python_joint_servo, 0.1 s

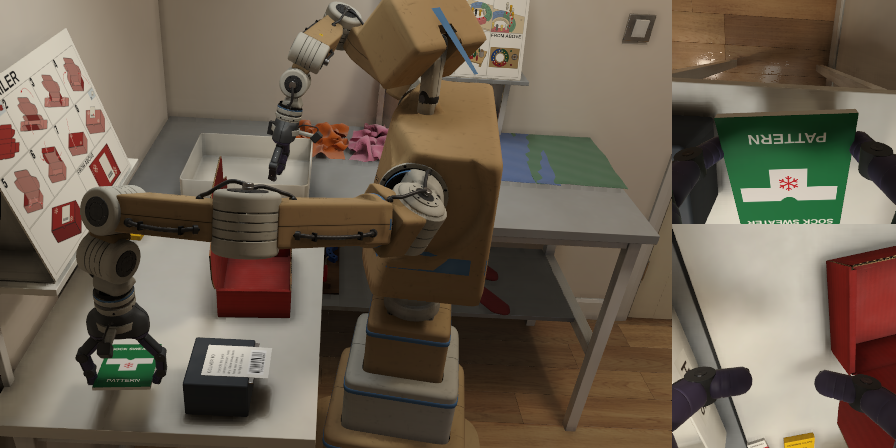R joints 120 33 -100 124 -72 13 94, 362 -167 962, 15 17 -98, 0 99 17, 39, tips 0 -28 130, 0 27 131. L joints 114 44 -124 66 -79 21 -57, 454 470 902, 0 0 -100, 97 25 0, 84, tips 0 53 146, 0 -48 147. Torso joints 445. Base. Camera 32 1188 1680, 11 -85 -52, -99 -16 6
right.servo_j([2.086, 0.580, -1.741, 2.157, -1.255, 0.228, 1.637])
right.gripper.move(0.039)
right.move_thumb(0.000, -0.028, 0.130)
right.move_index(0.000, 0.027, 0.131)
left.servo_j([1.996, 0.775, -2.169, 1.145, -1.387, 0.374, -0.994])
left.gripper.move(0.084)
left.move_thumb(0.000, 0.053, 0.146)
left.move_index(0.000, -0.048, 0.147)
torso.move(0.445)
base.move(0.000, 0.000, 0.000)

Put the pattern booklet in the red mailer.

right.servo_j([2.084, 0.579, -1.742, 2.156, -1.254, 0.226, 1.637])
right.gripper.move(0.040)
left.servo_j([2.162, 0.795, -2.248, 1.455, -1.392, 0.396, -0.624])
left.gripper.move(0.069)
left.move_thumb(0.000, 0.035, 0.145)
left.move_index(0.000, -0.022, 0.144)
